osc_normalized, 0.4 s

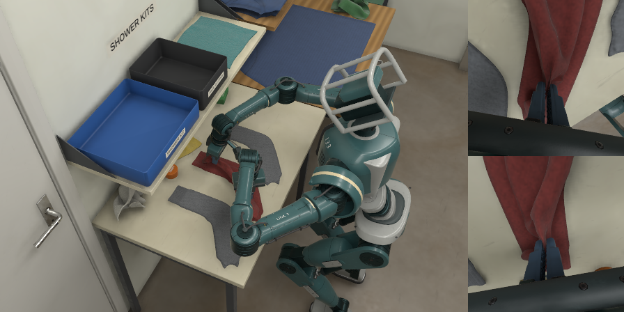R 526 92 821, 16 1 -99, 0 100 1, 4. L 344 197 819, -1 0 -100, -83 -55 1, 5. Base. Camera -55 1169 2255, 28 -59 -76, -91 -41 -1

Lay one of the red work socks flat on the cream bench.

[0.021, -0.001, -0.093, -0.001, 0.207, 0.000, 0.92, 0.010, 0.000, -0.083, 0.000, 0.000, 0.000, 0.91, 0.000, 0.000, 0.000]
